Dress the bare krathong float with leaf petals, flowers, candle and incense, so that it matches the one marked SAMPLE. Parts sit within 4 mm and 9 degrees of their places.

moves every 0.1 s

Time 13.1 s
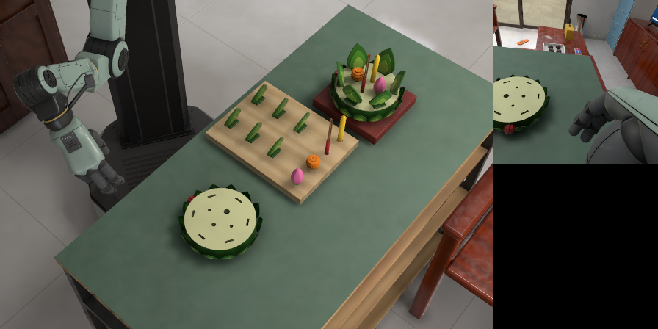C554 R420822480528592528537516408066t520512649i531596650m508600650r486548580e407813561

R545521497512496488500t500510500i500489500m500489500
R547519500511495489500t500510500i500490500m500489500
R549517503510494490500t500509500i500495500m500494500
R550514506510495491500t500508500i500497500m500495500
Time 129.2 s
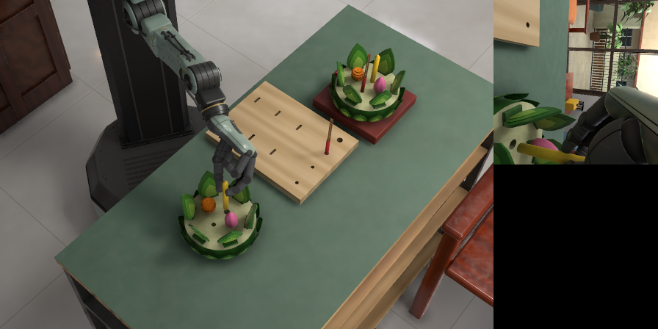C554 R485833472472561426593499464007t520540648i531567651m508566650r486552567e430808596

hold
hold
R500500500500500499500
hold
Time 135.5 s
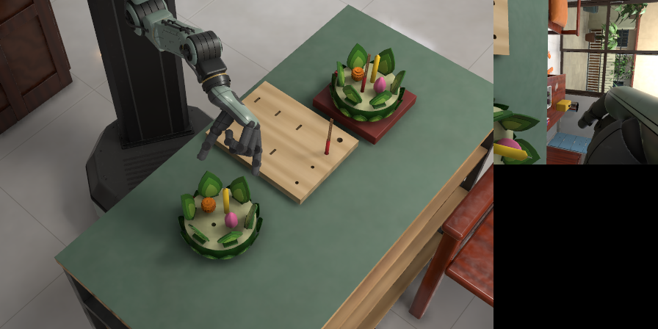C554 R487812477473561425593497464079t519489648i520623649m508552595r487548580e431808595

Ri499504499
Rm500500496
Rm500500498
hold
R502500503499500500500t500503501i500491502
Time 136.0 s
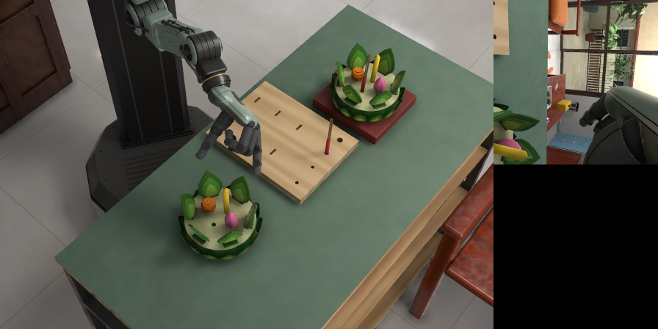C554 R487812477473561425593497464083t519487647i520625648m508552590r487548580e431808595

R507501507498499500500t500507501i500488501
R515503513497498500500t500510501i500486501
R524504521496497501500t500511500i500489500
R531506527495495502500t500510500i500490500
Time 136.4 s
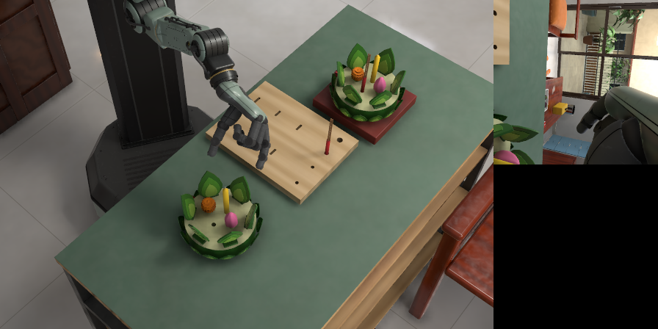C554 R493813482475558422594497467064t520497649i520609650m508552590r487548580e430808599

R535506531494494502500t500510500i500489495
R537507533493493501500t500510500i500489490
R537507533493493501500t500510496i501490485
R537507532493493502500t501511489i502491485
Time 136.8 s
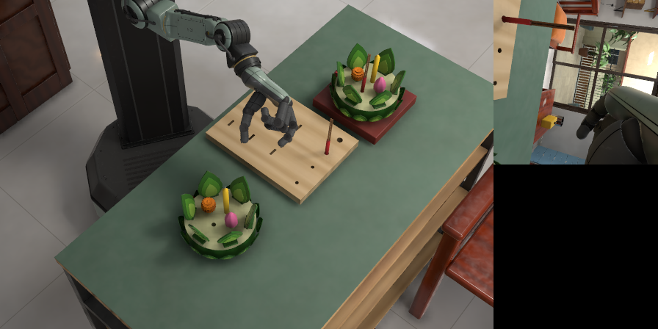C554 R510816496481549415597496476044t520510648i520594640m508552590r487548580e428809604

R537507532493493502500t501511484i502491491
R536508532494493501500t502509484i501497496
R535507532494493501500t501508490i500497499
R533507531494493501500t501504496i501497500
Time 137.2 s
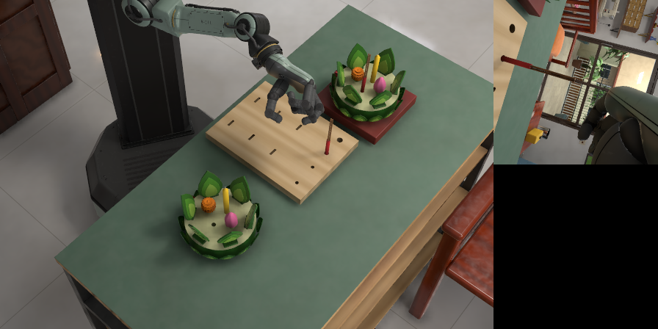C554 R526818510488539409599497486027t522523630i522587630m508552590r487548580e429809606

R531507529494494501500t500502499i500497500
R530507528494494501500t500501499i500498500
R530508527495494501500
R528509525495494501500
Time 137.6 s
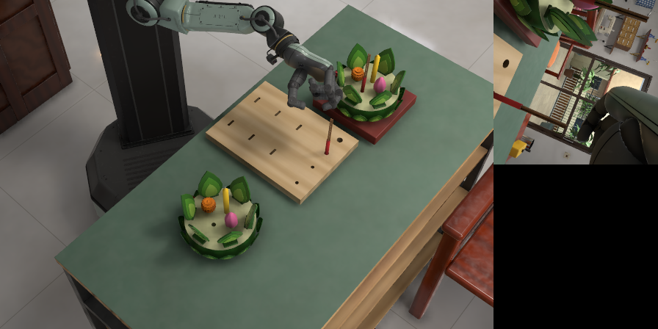C554 R540821523496530405600498495023t522526629i523584631m508552590r487548580e432809607

R525510521495495501500t500503500i500497499m500500499r500500499
R520511513496496501500t500501500i500500499m500500499r500500501
R514512504498497501500i500499500m500501500r500500501
R507511497499498500500t501502500i500501500m500500501
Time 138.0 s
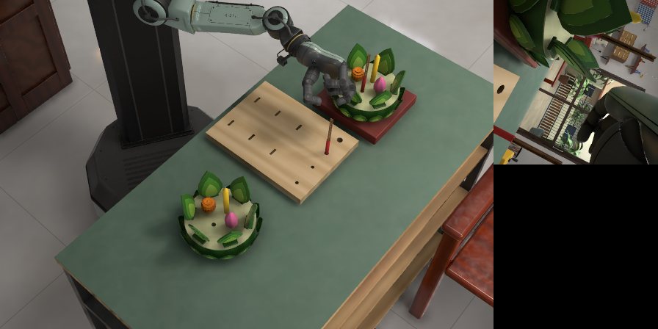C554 R549826529501524403600500501021t522527628i523583630m508552589r487548580e436808606

R503508494
R500505494t500501500i500501500r500500499
hold
hold
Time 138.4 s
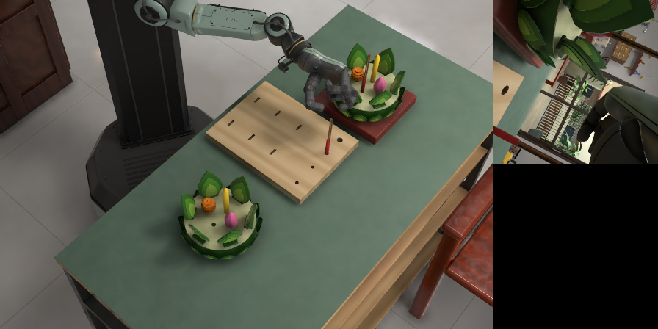C554 R550828527502524403600499502020t522529628i523583630m508552590r487548580e437808606

hold
R500501494t500503500i500497500
R501503488501500501500t500505500i500496500
R501505484i500496500
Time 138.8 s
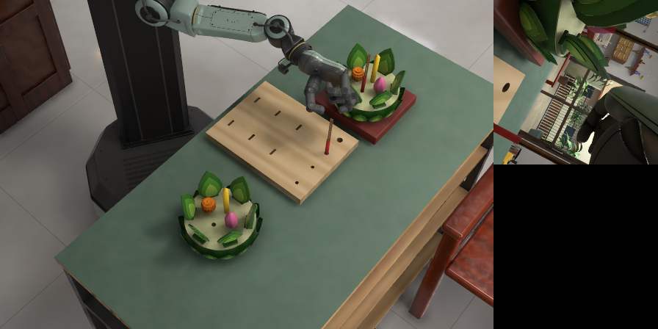C554 R550829524502524403600500502017t522531628i523581630m508552590r487548579e438808605

R500506483i500496500
R500505485t500502500i500496500
R500504488i501496500
R500503494t500502500i501495500
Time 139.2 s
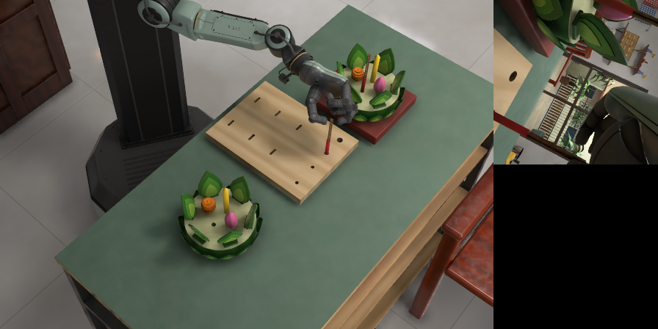C554 R550831518502525403600500502011t522535629i523577630m508552590r487548579e440808603

Rt500503500i501496500
Rt500503500i500496500
Rt500503500i500496500
Rt500503500i500496500
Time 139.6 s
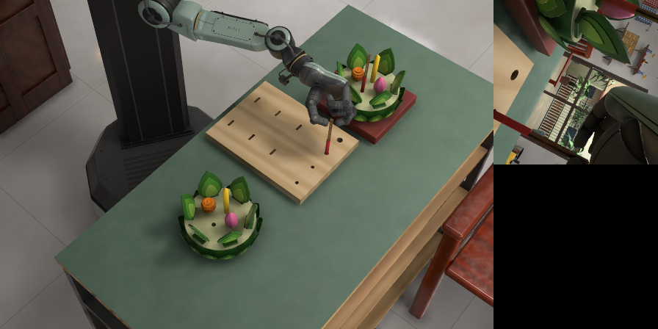C554 R551831517502525403600500502005t522538629i524572630m508552590r487548579e440808603

Rt500503500i501496500
Rt500503500i501495500
R500499500t500504500
R500495500t500504500i500496500
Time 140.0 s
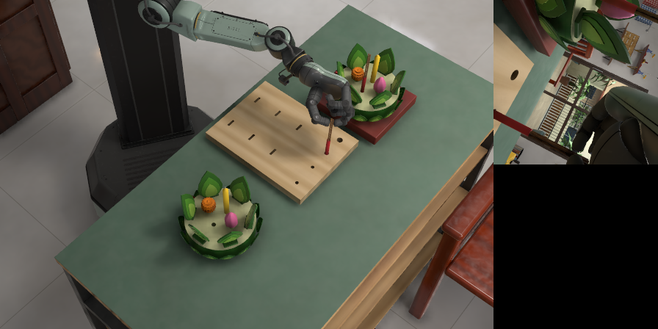C554 R551831517502525403600500502000t522541629i525566630m508552590r487548579e440808603

R500490500t500504500i500496500
R500485500t500504500
R500483500t500501499i500499499m500500499
R500485500t501503497i501497497m500500497r500500498
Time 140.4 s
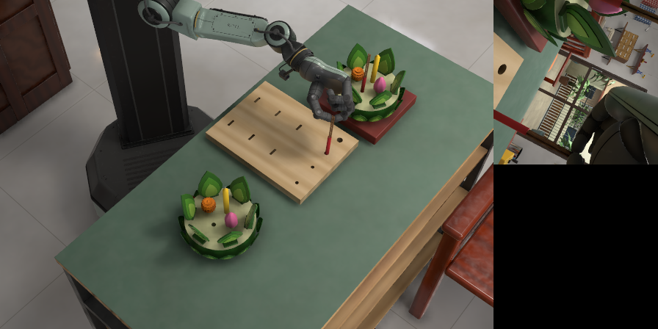C554 R551825517502525403600500502000t522544630i525565632m508552590r487548579e440808603

R500488500t500505496i501495496m500499496r500500496
R500493500m500500496
Rt500506497i501494497m500500496r500500496
Rm500500496r500500497
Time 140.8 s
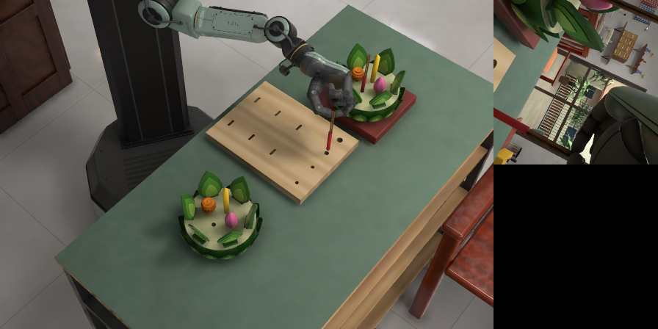C554 R551822517502525403600500502000t522543629i525565630m508552585r487549575e440808603

Rm500500496r500500497
R499499499m500500496r500501497
R497496498
R494492496500502500500m500500496r500501497
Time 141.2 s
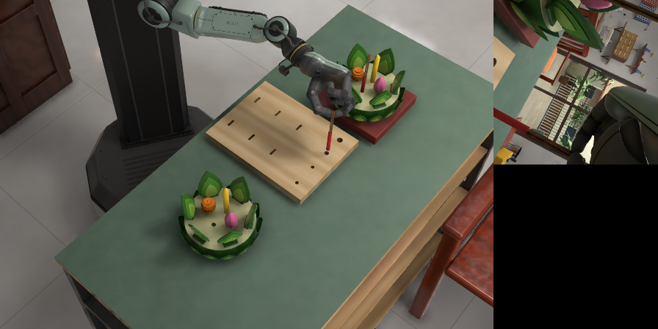C554 R550822517502525403600500502000t522543628i525564631m508552580r487549571e439808603

R486488490500505499500
R478486484499508499500m500501497r500501497
R468486480499511499500
R460487477500513498500
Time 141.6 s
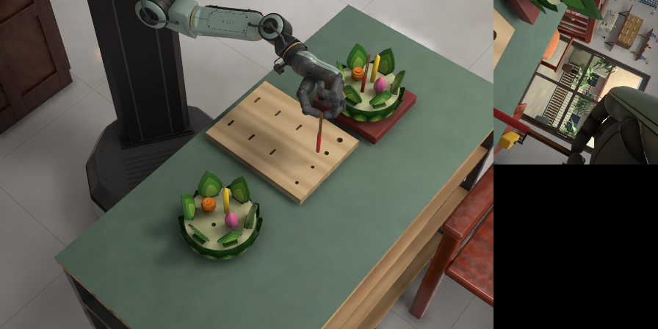C554 R540816511491524403600499490000t522543628i525564631m508553577r486550568e437808603

R457489475500513498500m500501499r500501499
R456491474500514498500
R457491472500514498500
R460489470499514499500
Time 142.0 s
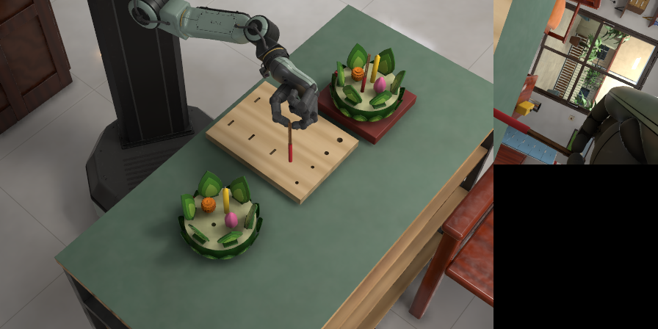C554 R520812499473526407596495471000t522543628i525564631m508554576r486551567e433809603

R464487467499514499500
R468484464499514499500
R473482463498513500500
R477480463497512501500
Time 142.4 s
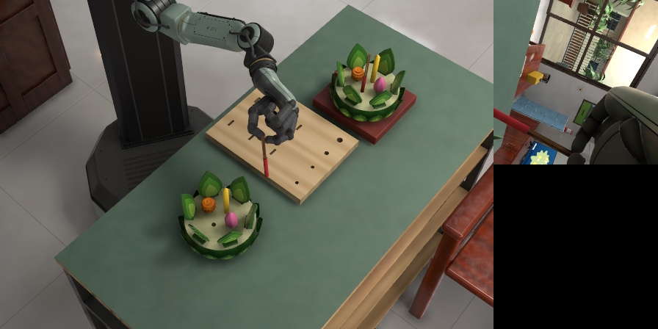C554 R505805484456525414588494453000t522543628i525564631m508554576r486551567e437808598

R479479463497512501500
R480479464497511501500
R477484467498511502500
R474491472499512502500
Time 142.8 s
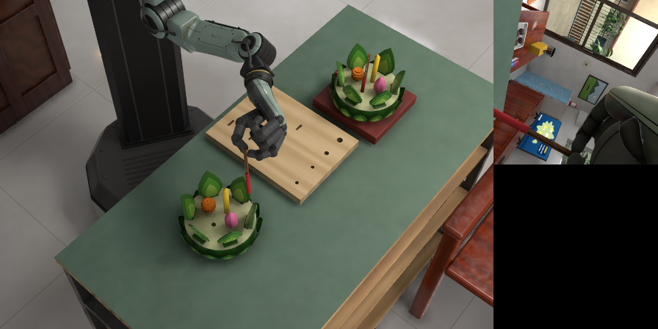C554 R494797469441521422579493439000t522543628i525564631m508554576r486551567e444805589

R472503480501511502500
R473514488502509503500
R477523493502507502500
R481528495503505502500
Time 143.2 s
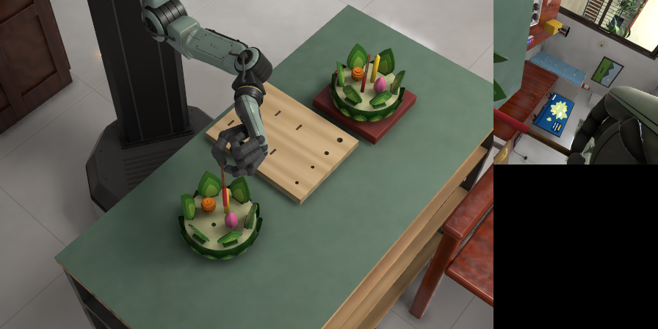C554 R482802463430520432569497428000t522543628i525564631m508554576r486551567e444804586

R485530495503503501500
R489529494502502500500
R492525495502501500500
R495521497
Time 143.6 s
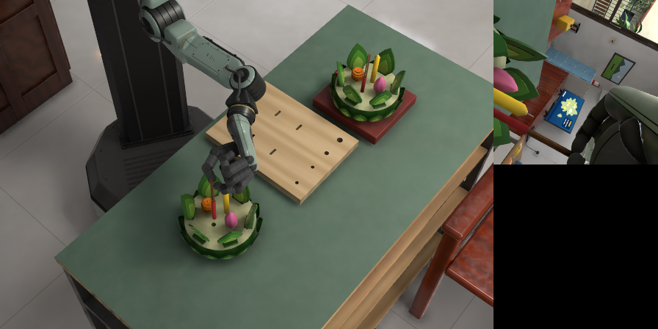C554 R477813461427521435566500425000t522543628i525564631m508554576r486551567e443804585

R497515499501500500500
R499509500
hold
R500501500
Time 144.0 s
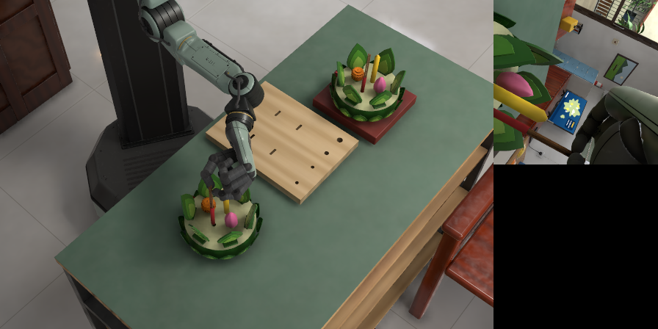C554 R476819460427522435566501425000t522543628i525564631m508554576r486551567e442804585

hold
hold
R500502500501500499500
R499504500
R499504499501501500500
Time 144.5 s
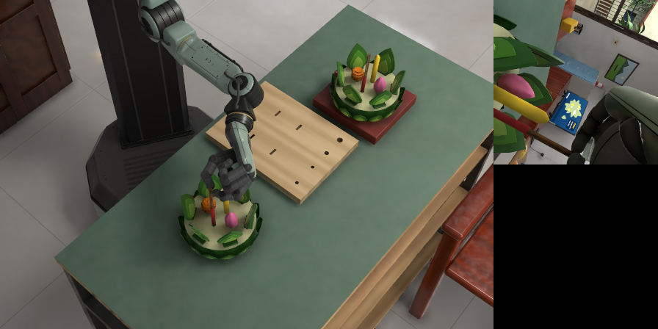C554 R476820460427523436566501425000t522543628i525564631m508554576r486551567e442804585

R500504500
R501504500
R500504500
hold
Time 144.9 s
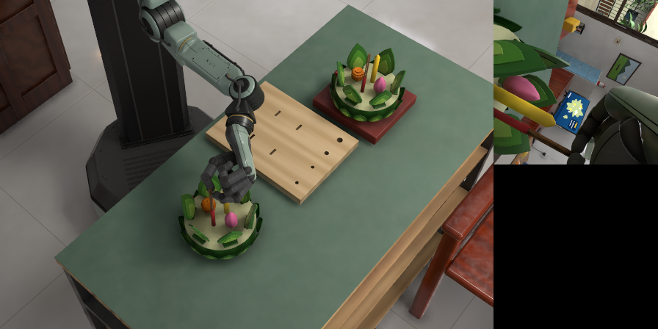C554 R476822460426524436566502425000t522543628i525564631m508554576r486551567e443804585

hold
hold
R500504500
R500507500
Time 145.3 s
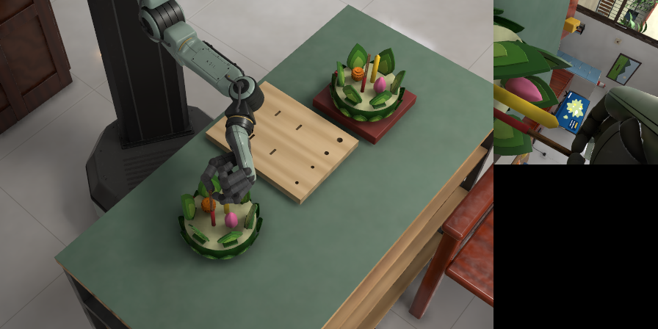C554 R476823460427524436566502425000t522543628i525564631m508554576r486551567e442804585

R500508500
R500507500
R500504500
hold
hold
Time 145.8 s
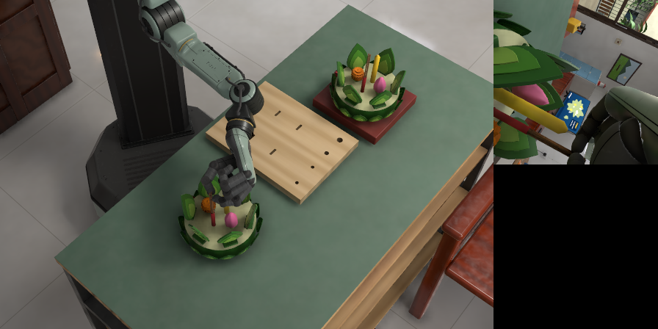C554 R476825460427524436566502425000t522543628i525564631m508554576r486551567e443804585

Rt500503499i500497498
R499501501t501500500i500499500
Rt500499500i500501500
hold
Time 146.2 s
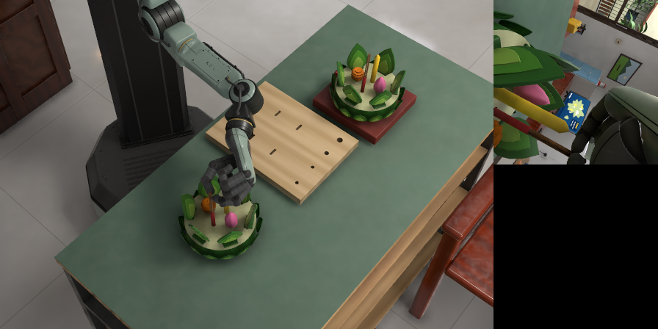C554 R476825461427524436566502425000t522543628i525565631m508554576r486551567e442804585

Rt500498500i500502500
R501499501t500497500i499505500m500499503r500499503
R503498503t500494500i499509500m500499507r500498507
R504498504t500491501i499511500r500498509
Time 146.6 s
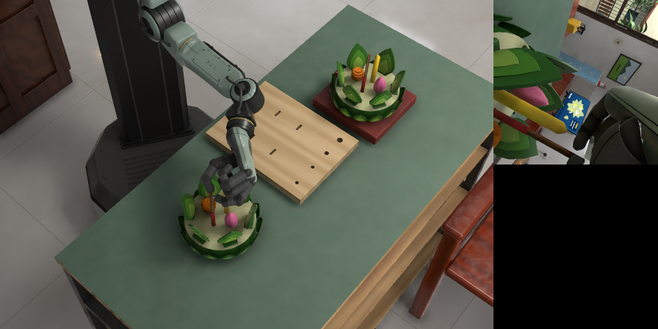C554 R476825461427524436566502425005t522538628i524572631m508553580r487550572e442804586

R506497506t500489501i499511500m500500507r500498508
R508495508t500490500i498511500m500500507r500499505
R508494511t499490500i498511500r500500503
R508492514t497489506i498511502m500500504
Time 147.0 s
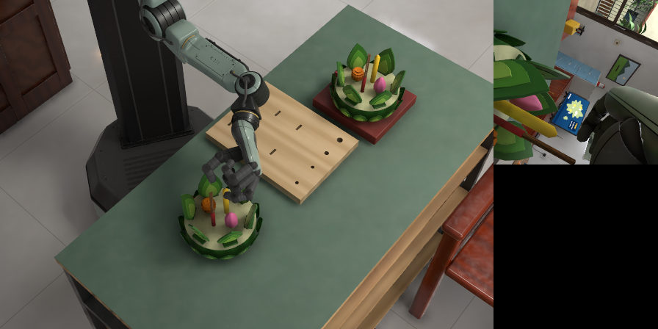C554 R480823466427524436566502425025t522526629i522586631m508553588r487549579e443804587

R506490518t498488512i498510507r500500501
R502488520t498488516i498510513
R498486523t500492513i499506514
R495485525
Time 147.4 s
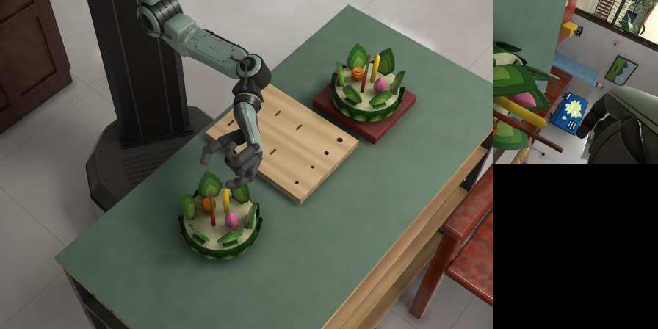C554 R480817475427524436566502425045t520512647i520598646m508553589r487548579e440806592

R493484526t500500502i499503504
R491484527t500500499
R490484527t500500499i500502501
R490484526t500499500
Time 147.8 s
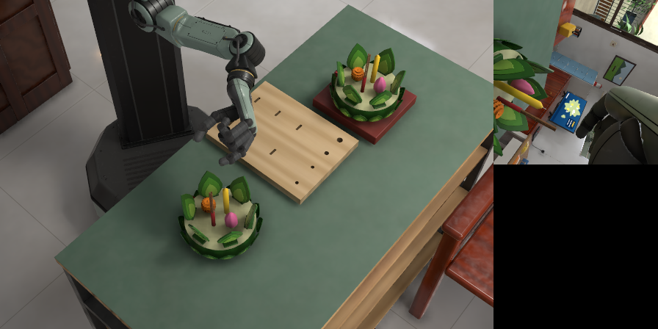C554 R476810487427524436566502425046t520512647i519601648m508553589r487548579e434808599

R491484525
R491485523
R492487520
R494489516
